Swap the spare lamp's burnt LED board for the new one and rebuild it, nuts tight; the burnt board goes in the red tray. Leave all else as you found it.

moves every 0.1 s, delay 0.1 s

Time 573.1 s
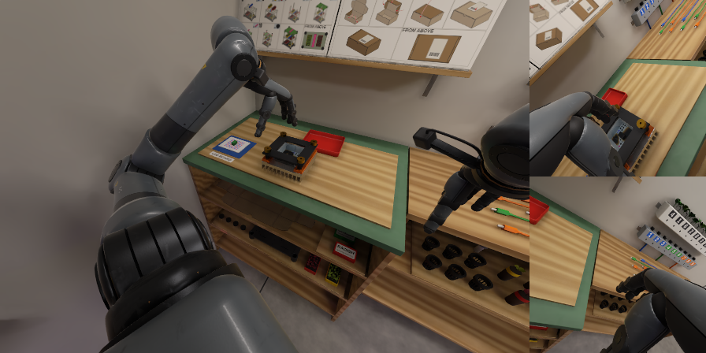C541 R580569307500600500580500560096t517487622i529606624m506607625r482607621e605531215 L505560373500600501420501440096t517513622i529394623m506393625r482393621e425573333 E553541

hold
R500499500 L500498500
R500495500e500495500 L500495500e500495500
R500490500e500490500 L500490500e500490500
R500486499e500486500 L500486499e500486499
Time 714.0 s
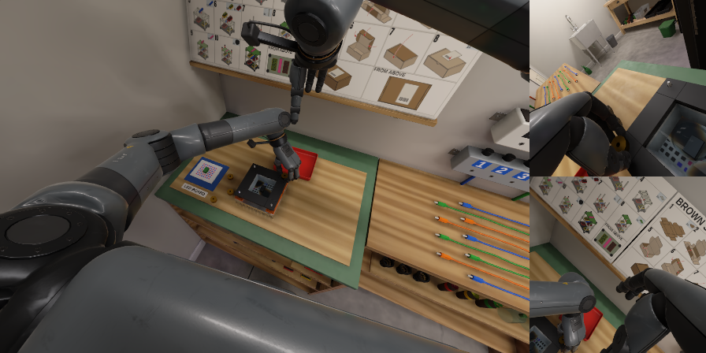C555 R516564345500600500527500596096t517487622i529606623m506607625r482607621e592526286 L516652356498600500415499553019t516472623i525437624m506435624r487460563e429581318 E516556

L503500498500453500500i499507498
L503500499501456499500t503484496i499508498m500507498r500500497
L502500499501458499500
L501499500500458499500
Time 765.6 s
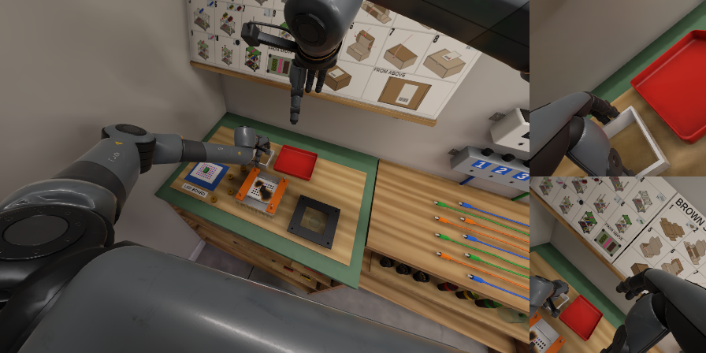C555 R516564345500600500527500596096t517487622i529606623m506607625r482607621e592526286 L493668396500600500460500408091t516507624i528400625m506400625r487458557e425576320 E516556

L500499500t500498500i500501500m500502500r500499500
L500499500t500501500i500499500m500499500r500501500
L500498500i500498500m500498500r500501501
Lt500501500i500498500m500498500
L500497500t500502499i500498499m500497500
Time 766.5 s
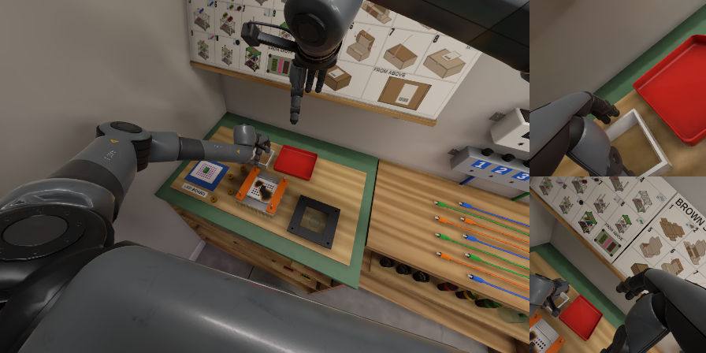C555 R516564345500600500527500596096t517487622i529606623m506607625r482607621e592526286 L493664396500600500460500408096t516512622i529395624m506394625r487459560e423573321 E516556

L500493499r500500505
hold
L500500500r500500502
hold
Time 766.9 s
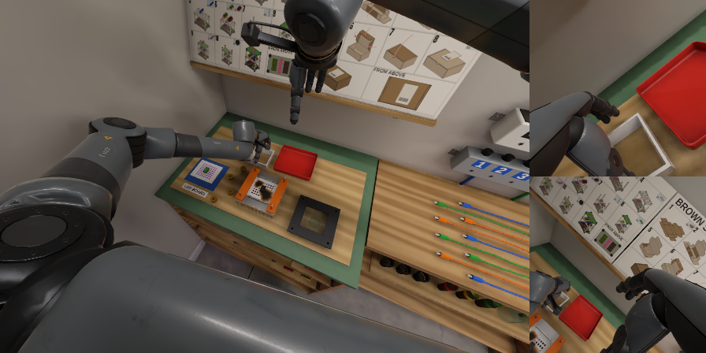C555 R516564345500600500527500596096t517487622i529606623m506607625r482607621e592526286 L493661396500600500461500408096t517512622i529395624m506394625r487459566e422572321 E516556

L500498499t500497501i500502501m500503500
L498490496500496500500t500492501i499508501m500508500
L497481492500490500500t500488501i499511501m500512500
L495472484499483500500t500489500i499512500m500512500
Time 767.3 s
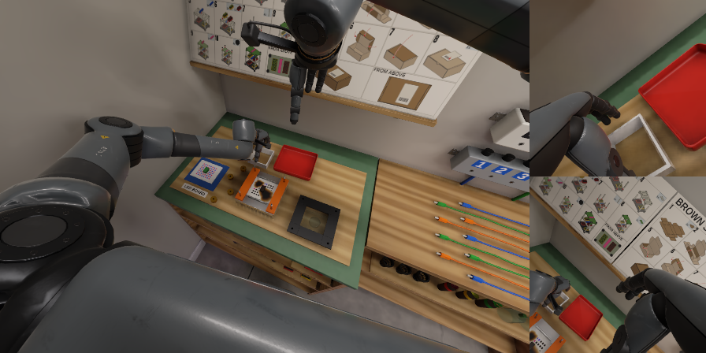C555 R516564345499600500527500596096t517487622i529606623m506607625r482607621e592526286 L492657394500600500467500406085t517504624i528403625m506401625r487460567e419571320 E516556

L493467478499476501500t500488500i499510500m500512500e484489496
L491475471500468501500t500487500i499510500m500512500e490494497
L489486466500462501500t500493500i499511500m500512500e497504497
L488494463500459501500t500494500i500504500m500505500e503511498
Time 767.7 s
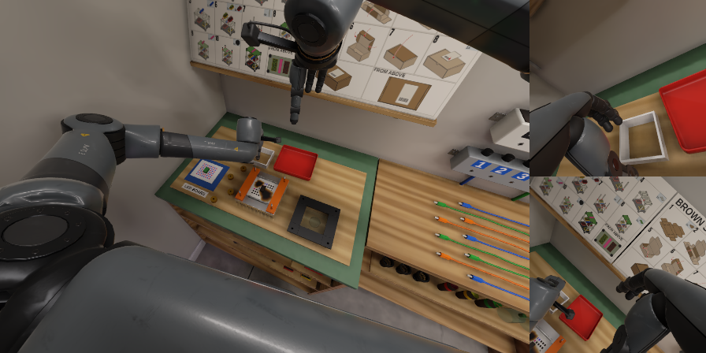C555 R516564345500600500527500596096t517487622i529606623m506607625r482607621e592527286 L488646382500600500513500401056t517490624i527417625m506417625r487460567e414569318 E516556

L488499463500458501500t499496500i500504500m500504500e509515499
L488502463499458501500e511518498
L488506463499459501500t500498500m500503500e513522496
L490516466499463501500m500501500e514525494
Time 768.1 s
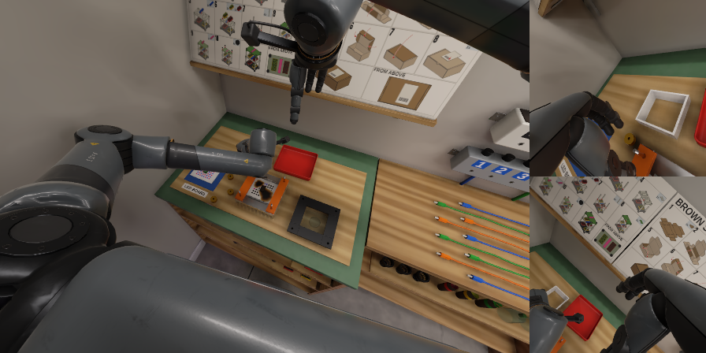C555 R516564345500600500527500596096t517487622i529606623m506607625r482607621e592526286 L483647366501600500569500428049t517486624i526421625m506421625r487460567e418577317 E516556

L491525471499469501500t500497500i500502500m500501500e514525493
L494525479500477501500t500499500i500500499m500499500
L496519486500485501500
L498510493499492501500t500501500i500499500
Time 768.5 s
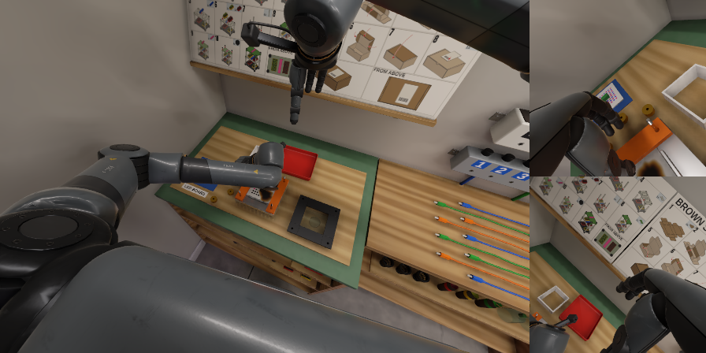C555 R516564345500600500527500596096t517487622i529606623m506607625r482607621e592527286 L480657356500600500590500457047t517485624i526421624m506421625r487460567e422586314 E516556

L499503498
L500500499500500500500
hold
L500500500
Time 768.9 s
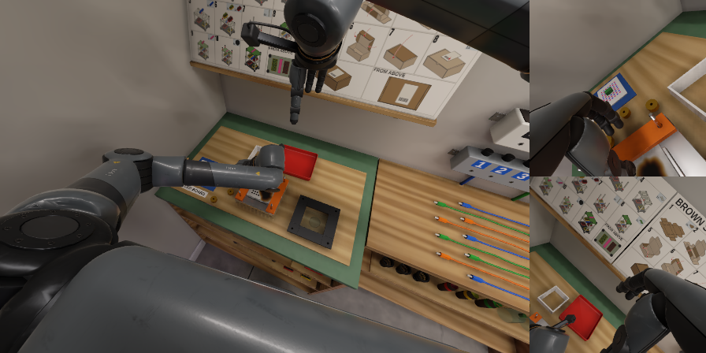C555 R516564345500600500527500596096t517487622i529606623m506607625r482607621e592526286 L480657355499600499591500459048t517486624i526421625m506421625r487460567e423586313 E516556

L500501500
L500501500501501499500
L500503500
L500504500
L500505500
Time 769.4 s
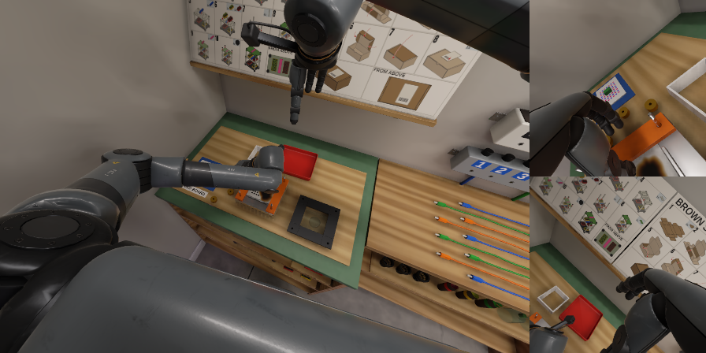C555 R516564345500600500527500596096t517487622i529606623m506607625r482607621e592527286 L480658355500600500591500459048t517486624i526421625m506421625r487460567e422587313 E516556

L500505500
L500505500
L500504499
L500504499
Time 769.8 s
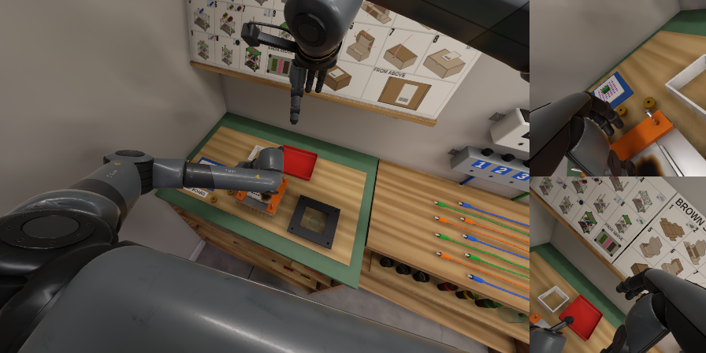C555 R516564345500600500527500596096t517487622i529606623m506607625r482607621e592527286 L480661356500600500591500459048t517486624i526421625m506421625r487460567e423588313 E516556

L500505500
L500505500
L500505500
L500500500
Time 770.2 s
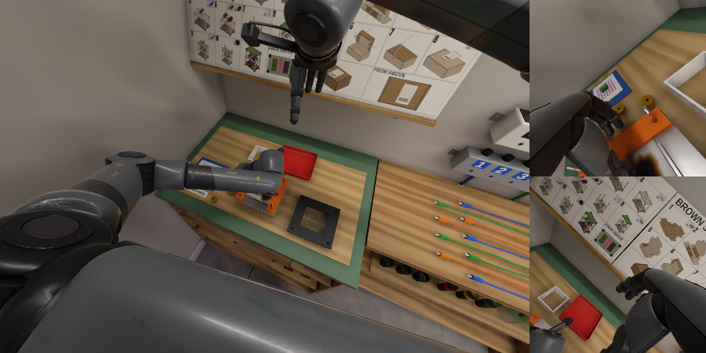C555 R516564345500600500527500596096t517487622i529606623m506607625r482607621e592527286 L480662356501600501591500458048t516485623i526421625m506421625r487460567e423588313 E516556

hold
hold
hold
hold
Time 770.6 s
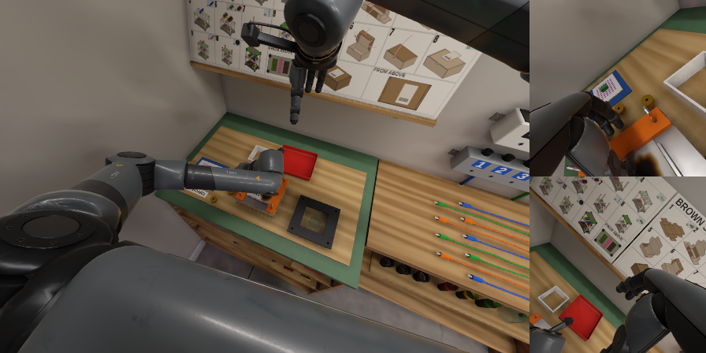C555 R516564345500600500527500596096t517487622i529606623m506607625r482607621e592527286 L480662355501600500591500458048t516486623i526421625m506421625r487460567e423588312 E516556

hold
Lt500495500i500504500m500505500
Lt500490500i499510500m500510500
Lt500488500i499512500m500512500
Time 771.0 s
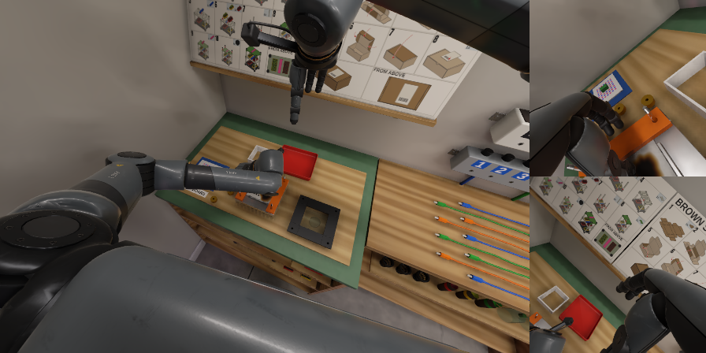C555 R516564345500600500527500596096t517487622i529606623m506607625r482607621e592527286 L480662356500600500591500459044t517484624i526423625m506424625r487460567e423588312 E516556

Lt500489500i499512500m500512500
Lt500491500i499506500m500505500
Lt501494499i500503499m500503499
Lt502484495i499507497m500507496r500500497
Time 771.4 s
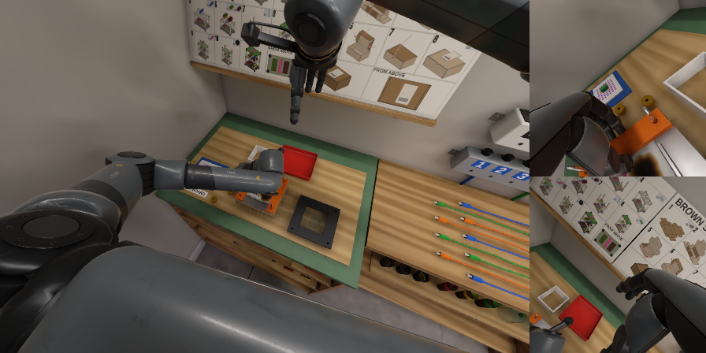C555 R516564345500600500527500596096t517487622i529606623m506607625r482607621e592527286 L480662356501600500591500459028t516477624i525433625m506433626r487460567e423588313 E516556

Lt503475492i499512496m500511495
Lt503474492m500511495r500500497
Lt503473492i499514496m500513495r500500497
Lt503474492r500500497
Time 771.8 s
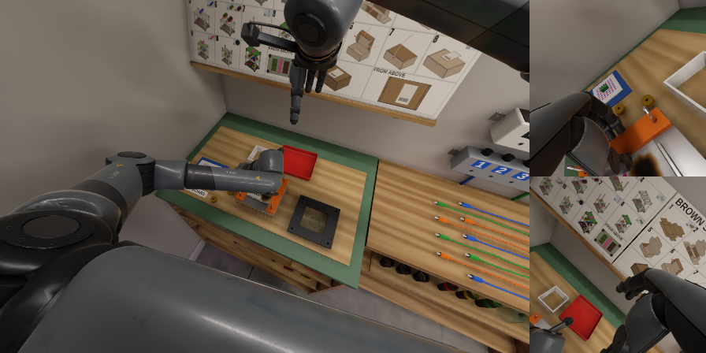C555 R516564345500600500527500596096t517487622i529606623m506607625r482607621e592527286 L480662356501600500591500459026t517476623i525433625m506433624r487460563e423588312 E516556

Lr500500497
Lr500500497
hold
L500496499r500499498
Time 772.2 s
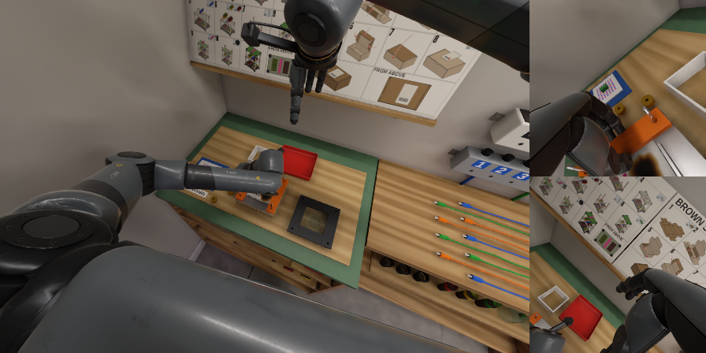C555 R516564345500600500527500596096t517487622i529606623m506607625r482607621e592527286 L480662356501600500591500459026t516476623i525433624m506433624r487460559e423588312 E516556

L500486499
L500478500
L500475500r500499499
L500475500
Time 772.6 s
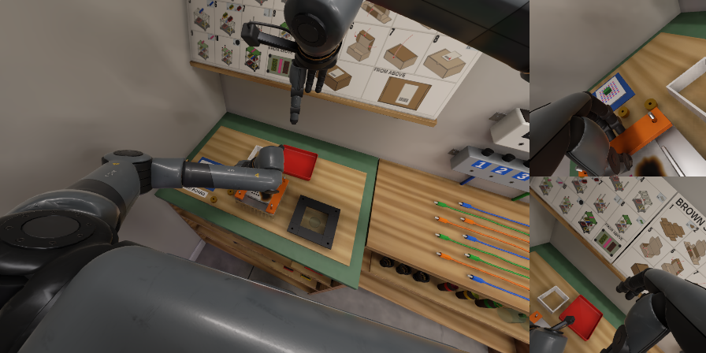C555 R516564345500600500527500596096t517487622i529606623m506607625r482607621e592527286 L480655355500600500591500459026t516476623i525433624m506433624r487459558e421586313 E516556

L500475501499501501500
L497480506499506501500e493486505
L491489518500517500500e484480504
L485500529500528499500e476477500
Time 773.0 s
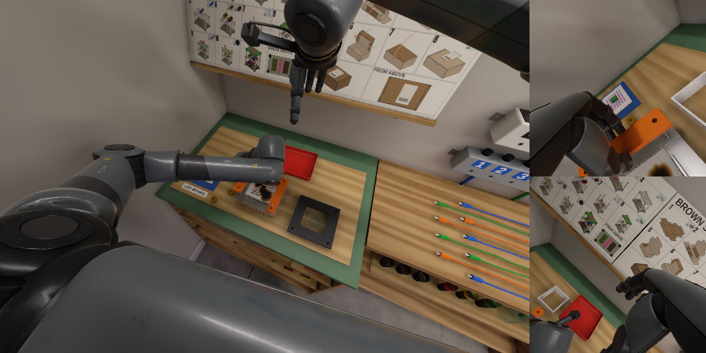C555 R516564345499600500527500596096t517487622i529606623m506607625r482607621e592527286 L479646358500600500588500452026t516476623i525433624m506433624r487458557e417580315 E516556

L479509537500536499500e471476496
L477515541500540500500e471478492
L477518543500542499500e475480491
L477520543500542499500e479483491
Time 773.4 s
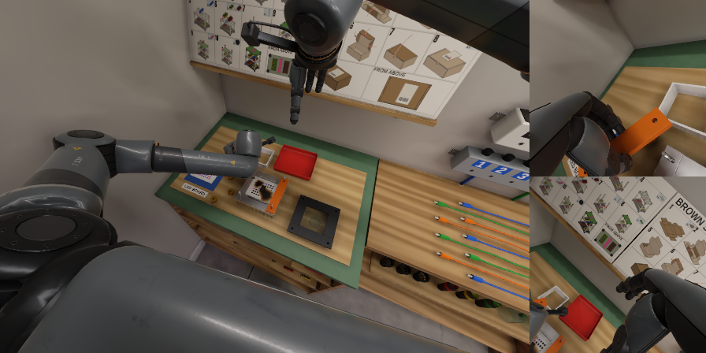C555 R516564345500600500527500596096t517487622i529606623m506607625r482607621e592526286 L470650374499600499549499413026t516476623i525433624m506433624r487458557e406571312 E516556

L477520543501542499500e486487494
L477522541501541499500e495493499
L478526539500538499500e505498504
L481528532500532499500e515502511
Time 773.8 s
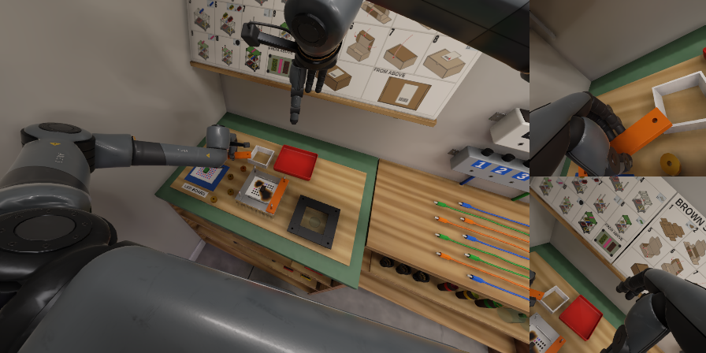C555 R516564345500600500527500596096t517487622i529606623m506607625r482607621e592527286 L460660392499600499489498401026t516476623i525433624m506433624r487458557e404567312 E516556

L487525523501522498500e518504512
L493518515502513499500
L497508507501506500500
hold
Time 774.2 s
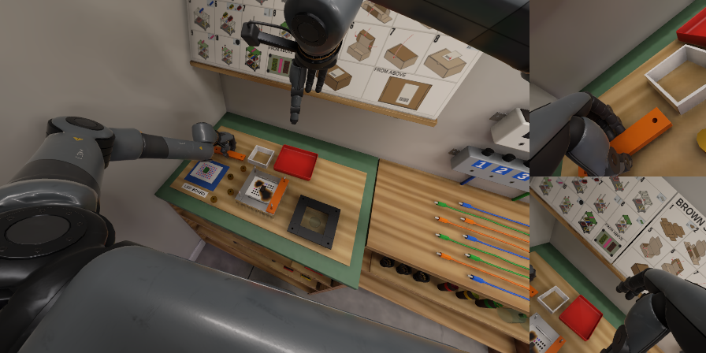C555 R516564345500600500527500596096t517487622i529606623m506607625r482607621e592526286 L455669401500600499460499408026t516476623i525433624m506433624r487458557e410568316 E516556

hold
hold
L500501500
L500503500
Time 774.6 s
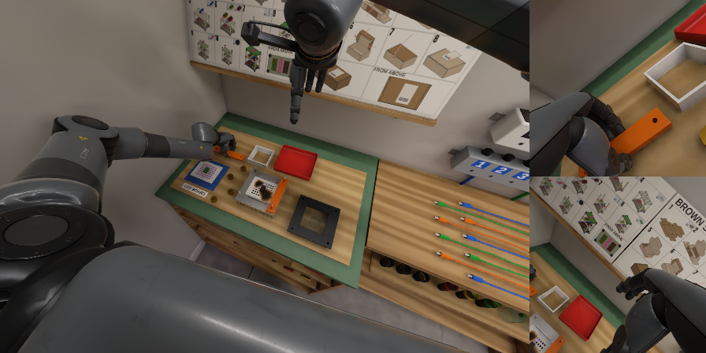C555 R516564345500600500527500596096t517487622i529606623m506607625r482607621e592526286 L455669401500600500460499408026t516476623i525433624m506433624r487458557e411568317 E516556

L501504500
L500504500
L500504500
L500499499
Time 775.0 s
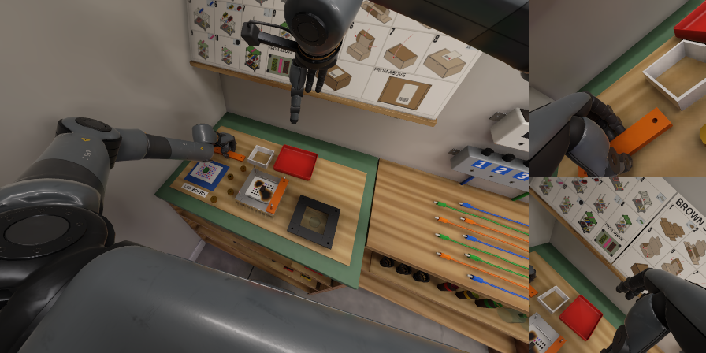C555 R516564345500600500527500596096t517487622i529606623m506607625r482607621e592526286 L455671402500600500460500408026t516476624i525433624m506433624r487458557e411569317 E516556

hold
hold
hold
hold
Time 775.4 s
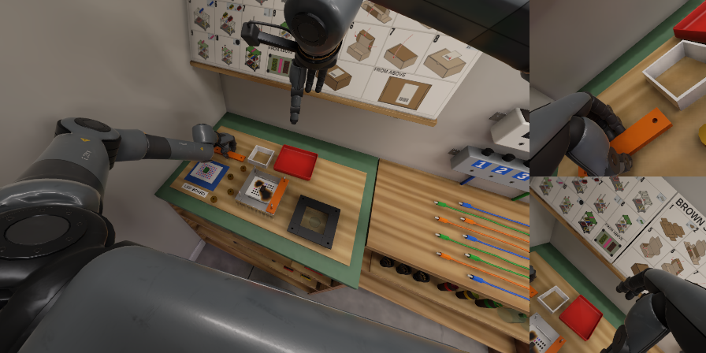C555 R516564345500600500527500596096t517487622i529606623m506607625r482607621e592526286 L455671401500600499460499408026t516476624i525433624m506433624r487458557e411569316 E516556

hold
Lt501484496i499508498m500508498
Lt500497500i500501500m500501500
L500498500t500501500i500499500m500499500
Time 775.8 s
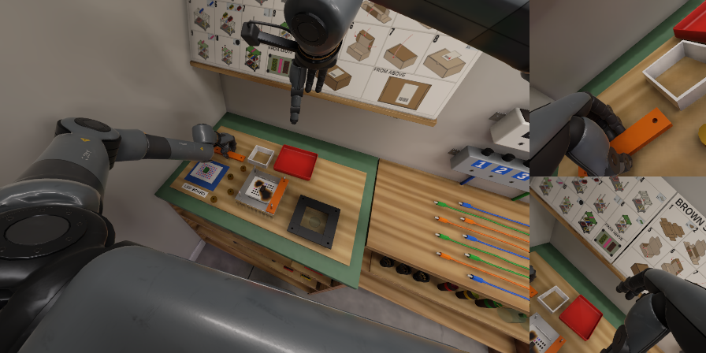C555 R516564345500600500527500596096t517487622i529606623m506607625r482607621e592526286 L455671401500600499460499408026t516476624i525433625m506433625r487458557e411569316 E516556

Lt500501500i500499500m500499500
L500498500t500501500i500498500m500498500
L500497500t500502500i500498500m500498500
L500488500501500500500t501506500i501493500m500493500r500501503
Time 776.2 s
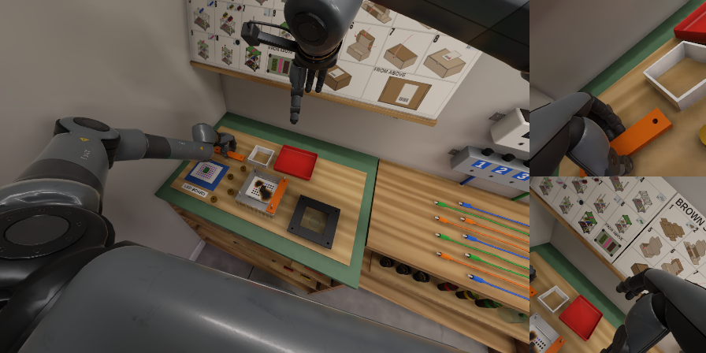C555 R516564345500600500527500596096t517487622i529606623m506607625r482607621e592526286 L455670401500600500460499408031t516479624i526431625m506431625r487458557e410568316 E516556

L501480498501499500500t501507500i501491500m500491500r500501505
L508477490500493500500r500501505
L516478481499487500500r500501505
L523478474500481500500r500501504
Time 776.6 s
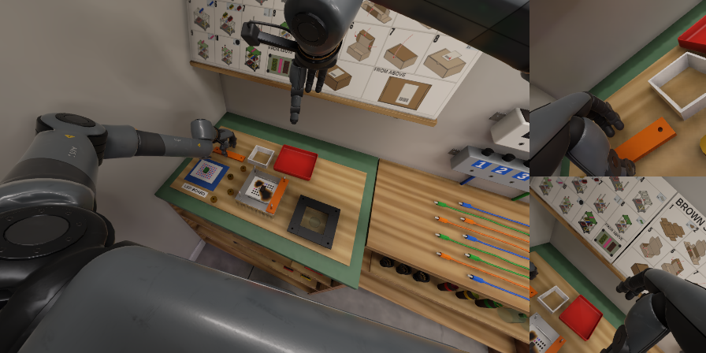C555 R516564345500600500527500596096t517487622i529606623m506607625r482607621e592526286 L457662398500600500467500406047t517485624i526422625m506422625r487459562e404565313 E516556

L528478470500477500500i500499500r500500503
L529479468500476500500r500500502
L530480467500476500500e505502503
L531483466500476500500e512505508
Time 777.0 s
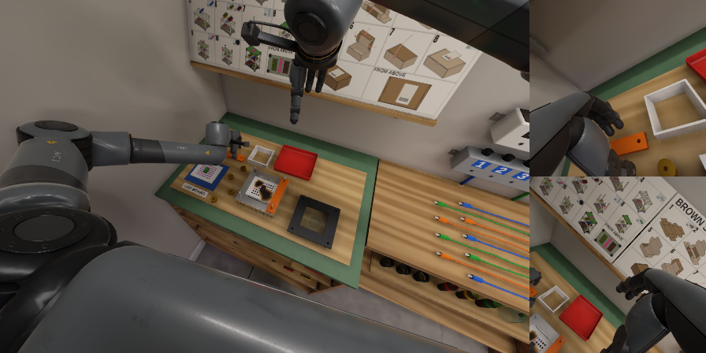C555 R516564345500600500527500596096t517487622i529606623m506607625r482607621e592526286 L469652385500600501501501400048t517486624i526421625m506421625r487460566e403567312 E516556

L531486466499475500500
L533492465499474500500
L533498464499474501500
L533502464499474501500
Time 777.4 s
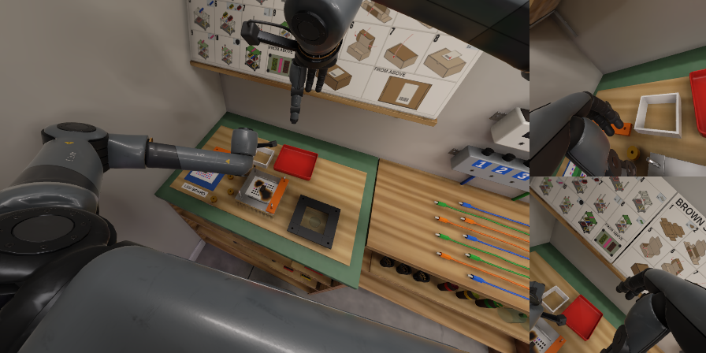C555 R516563345500600500527500596096t517487622i529606623m506607625r482607621e592526286 L483646371501600501539501408048t517486624i526421625m506421625r487460566e413574315 E516556

L533505463499474501500e542527507
L532510465499474501500e544527503
L532515466499475501500e546529497
L531518467499476500500e544529492
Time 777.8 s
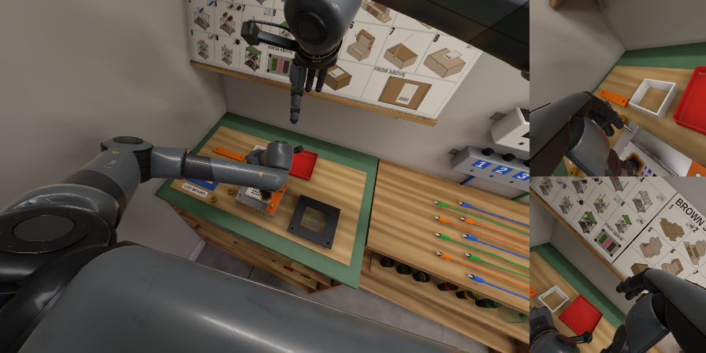C555 R516564345500600500527500596096t517487622i529606623m506607625r482607621e592526286 L497650355500600501572500431048t517486624i526421625m506421625r487460566e431586316 E516556

L528518469500478500500e541526489
L522515475500482500500e532518490
L515510483500488500500e523506497
L507505491500494500500e512500501
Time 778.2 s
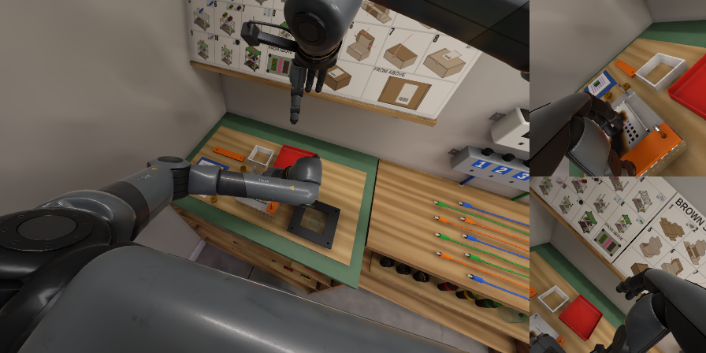C555 R516564345500600500527500596096t517487622i529606623m506607625r482607621e592526286 L508657343500600501590500456048t517486624i526421625m506421625r487460566e445594313 E516556

hold
hold
hold
L500500500
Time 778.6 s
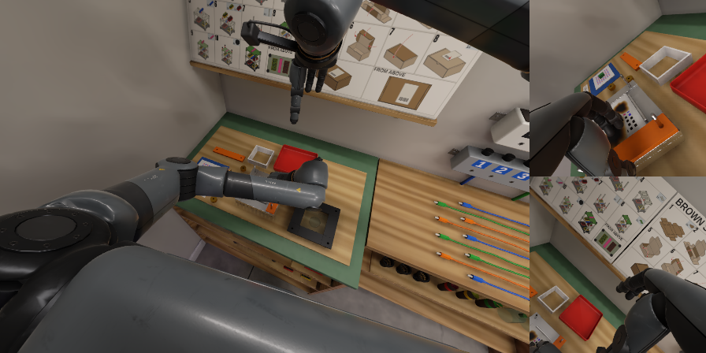C555 R516564345500600500527500596096t517487622i529606623m506607625r482607621e592526286 L509657342500600501591500459048t517486624i526421625m506421625r487460566e446594313 E516556

L502501500499500500500
L502502501
L502503501499500500500
L501504500
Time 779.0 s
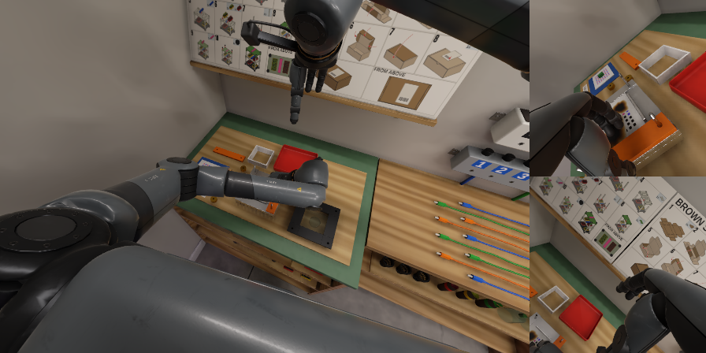C555 R516564345500600500527500596096t517487622i529606623m506607625r482607621e592526286 L509658342500600500591500459048t517486624i526421625m506421625r487460566e447594313 E516556

L500504500
L500504499
L500504499
L500504500
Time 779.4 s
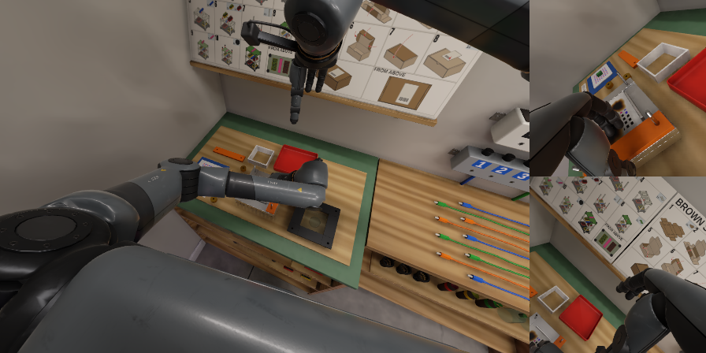C555 R516564345500600500527500596096t517487622i529606623m506607625r482607621e592526286 L510660342500600499591500459048t517486624i526421625m506421625r487460566e448594313 E516556

L500505500
L500505500
L499504500
L500500500m500499500
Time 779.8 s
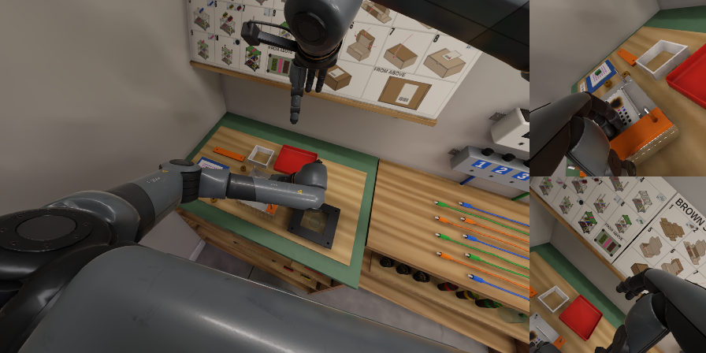C555 R516564345500600500527500596096t517487622i529606623m506607625r482607621e592526286 L510662342500600499591500459048t517486624i526421625m506422625r487460566e448595312 E516556

hold
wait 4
Lt500499500i500501500m500501500
Lt500494500i499506500m500507500
Lt500488500i499512500m500512500
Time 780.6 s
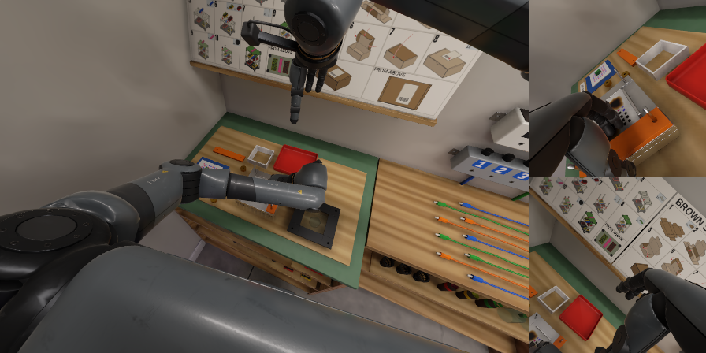C555 R516564345500600500527500596096t517487622i529606623m506607625r482607621e592526286 L510662342500600499591500459047t517485624i526421625m506422625r487460566e448595312 E516556

Lt500488500i499512500m500512500
Lt500489500m500506500
Lt500500499i500502499m500501499
Lt501490497i500506498m500506497r500500499
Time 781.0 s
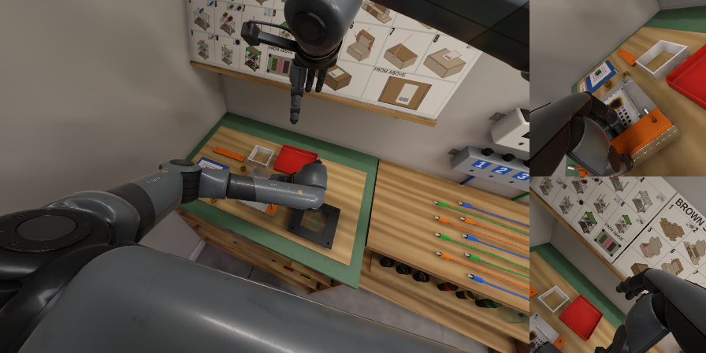C555 R516564345500600500527500596096t517487622i529606623m506607625r482607621e592526286 L510662342500600499591500459029t517476625i525431625m506431625r487460566e448595312 E516556

Lt502480494i499510497m500511496r500500497
Lt503473491i499513496m500513495
Lr500500497
Li499513496r500500497
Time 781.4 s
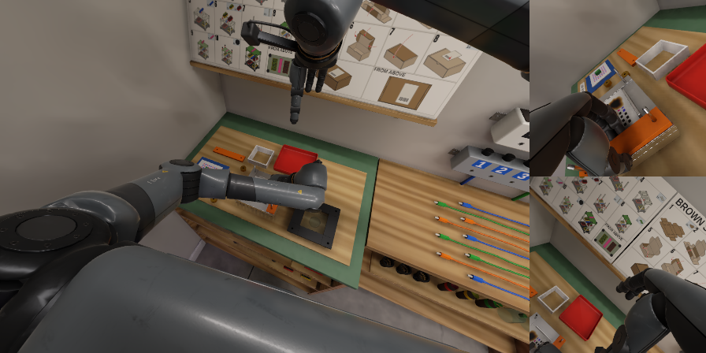C555 R516564345500600500527500596096t517487622i529606623m506607625r482607621e592526286 L510662342500600499591500459026t517475623i525432624m506432624r487460564e448595312 E516556

Lt502475492r500500497
Lr500500497
hold
L500499500t503475492r500499497
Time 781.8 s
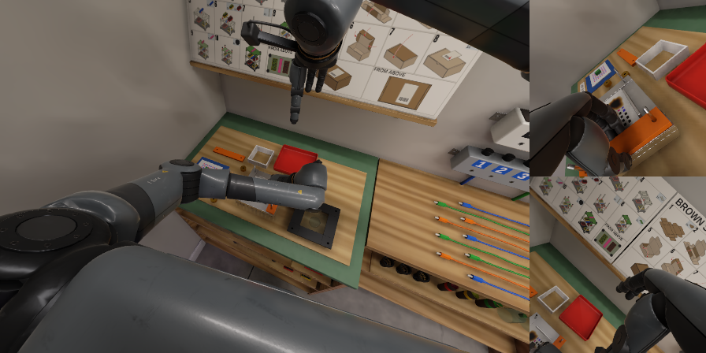C555 R516564345500600500527500596096t517487622i529606623m506607625r482607621e592526286 L510662342500600499591500459026t516475623i525432624m506432624r487460560e448595312 E516556

L499493500
L499485500
L500480500r500499499e497486511
L500477500e498476518
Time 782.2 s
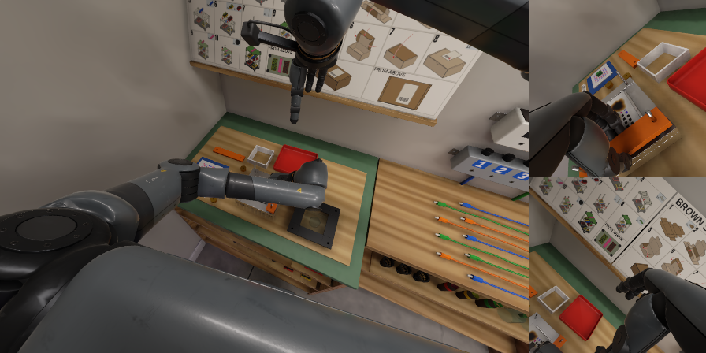C555 R516564345499600500527500596096t517487622i529606623m506607625r482607621e592526286 L509658342500600499591499459026t516475623i525432624m506432624r487459557e447592314 E516556

L499477499e498473519
L500478499500500501500e499474516
L507484500500506501500e505479512
L518491501500515500500e511486508
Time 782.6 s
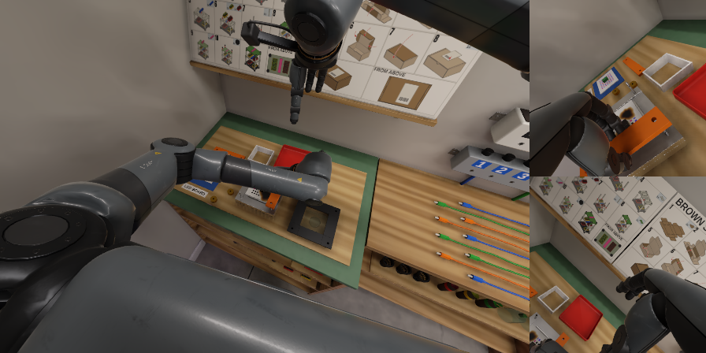C555 R516564345500600500527500596096t517487622i529606623m506607625r482607621e592526286 L510648342500600500591500458026t516475623i525432624m506432624r487458557e447581321 E516556

L531500502500523500500e518490505
L540508503500530500500e523490503
L544512503500535500500e524490502
L546513502500536500500e522491501
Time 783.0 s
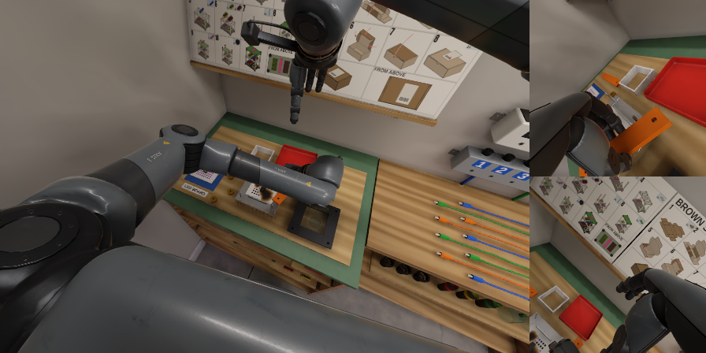C555 R516564345500600500527500596096t517487622i529606623m506607625r482607621e592526286 L524649343500600500568500427026t516475623i525432624m506432624r487458557e456577323 E516556

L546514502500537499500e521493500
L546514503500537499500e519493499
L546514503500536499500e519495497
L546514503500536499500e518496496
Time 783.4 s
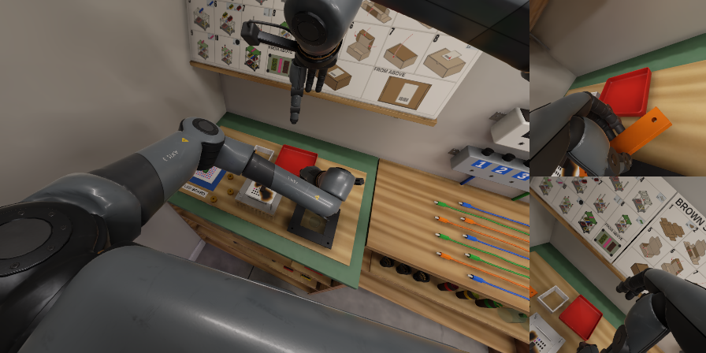C555 R516564345500600500527500596096t517487622i529606623m506607625r482607621e592526286 L545655345499600500518500402026t516475623i525432624m506432624r487458557e466574322 E516556

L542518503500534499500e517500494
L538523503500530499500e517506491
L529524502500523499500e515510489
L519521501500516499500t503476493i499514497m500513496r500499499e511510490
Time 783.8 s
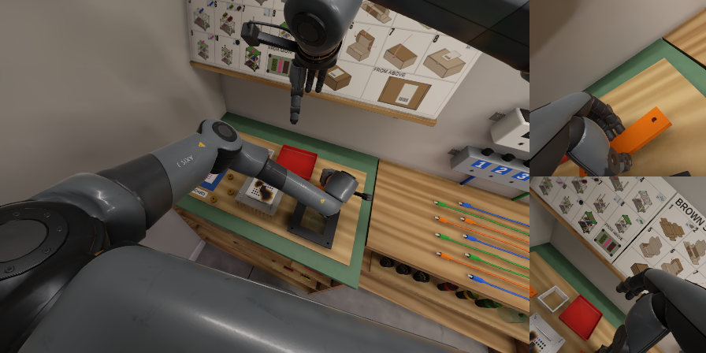C555 R516564345500600500527500596096t517487622i529606623m506607625r482607621e592526286 L562664346499600500471500404006t518462620i525440622m506440622r487458557e475576318 E516556

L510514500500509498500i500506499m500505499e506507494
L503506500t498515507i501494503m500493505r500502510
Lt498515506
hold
